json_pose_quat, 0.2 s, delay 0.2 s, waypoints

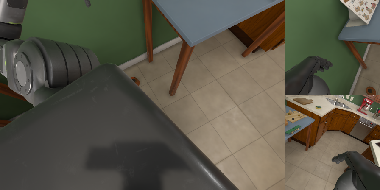R 446 -232 1134, 7 25 -97, 97 -26 0, 96, tips 15 -12 123, 23 103 125, 7 106 126, -10 40 66, -22 39 60. L 258 551 971, 0 -1 -100, -74 -67 0, 96, tips 15 11 123, 21 -104 125, 4 -104 125, -12 -105 121, -28 -103 103. Base. Head 49 66. Camera 82 48 1271, 16 30 -94, 75 -66 -9
{"right": {"position": [0.446, -0.232, 1.134], "rotation": [0.078, -0.787, -0.603, -0.105], "gripper": 0.096, "thumb": [0.015, -0.012, 0.123], "index": [0.023, 0.103, 0.125], "middle": [0.007, 0.106, 0.126], "ring": [-0.010, 0.040, 0.066], "little": [-0.022, 0.039, 0.060]}, "left": {"position": [0.258, 0.551, 0.971], "rotation": [0.002, 0.913, -0.407, 0.002], "gripper": 0.096, "thumb": [0.015, 0.011, 0.123], "index": [0.021, -0.104, 0.125], "middle": [0.004, -0.104, 0.125], "ring": [-0.012, -0.105, 0.121], "little": [-0.028, -0.103, 0.103]}, "base": [0.000, 0.000, 0.000], "head": [0.851, 1.151]}

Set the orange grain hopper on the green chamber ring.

{"right": {"position": [0.447, -0.234, 1.133], "rotation": [0.079, -0.787, -0.603, -0.104], "index": [0.024, 0.106, 0.124], "middle": [0.007, 0.107, 0.126], "little": [-0.021, 0.039, 0.059]}, "left": {"position": [0.259, 0.549, 0.971], "rotation": [0.002, 0.913, -0.408, 0.000], "index": [0.021, -0.105, 0.124], "ring": [-0.012, -0.104, 0.122], "little": [-0.028, -0.102, 0.103]}, "base": [-0.029, 0.032, -0.090], "head": [0.849, 1.150]}
